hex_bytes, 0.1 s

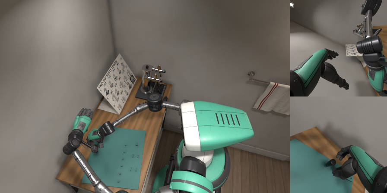R -298 1175 591, 0 100 0, -99 0 14, 40, tips 15 19 125, 24 75 125, 6 74 126, -10 41 66, -21 39 60. L -309 923 593, -25 76 60, -39 49 -78, 96, tips 15 12 123, 21 -106 124, 4 -106 125, -13 -107 122, -28 -104 102. Base. Camera 2084, 1 76 65, 100 -2 0

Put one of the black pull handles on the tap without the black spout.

80D8047F8800800800935800800800800800800800800800800800800800800800800800800800800800000800800800800800800800800800800800800800800800800800800
